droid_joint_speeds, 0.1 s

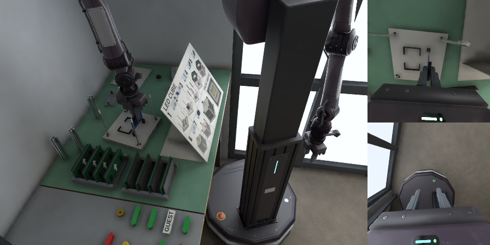R joints -2 15 -128 26 11 -15 -145, -40 -259 591, 0 0 -100, -100 0 0, 40. L joints -22 103 -61 109 -6 -7 62, 124 494 917, 0 0 -100, -58 -82 0, 8. Torso joints 940. Base. Camera -739 412 1724, 69 -9 -72, -21 -97 -8

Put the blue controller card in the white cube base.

[0.00, 0.00, 0.00, -0.01, 0.00, 0.00, 0.00, 0.63, 0.01, 0.00, 0.02, -0.02, -0.03, 0.02, 0.01, 1.00, 0.000, 0.000, 0.000, 0.00]
